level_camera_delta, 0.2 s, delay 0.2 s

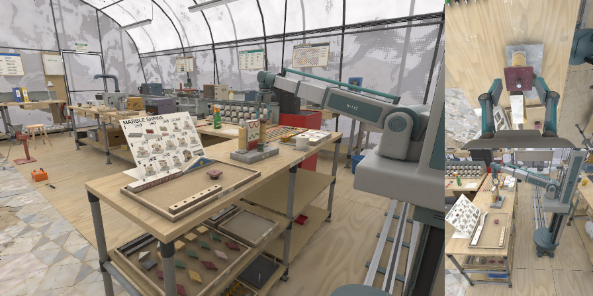R 244 205 1442, -1 100 0, 70 0 -72, 64. Base. Camera 1294, 0 27 96, 100 0 0

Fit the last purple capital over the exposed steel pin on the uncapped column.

R435484453500499499504 B500500500
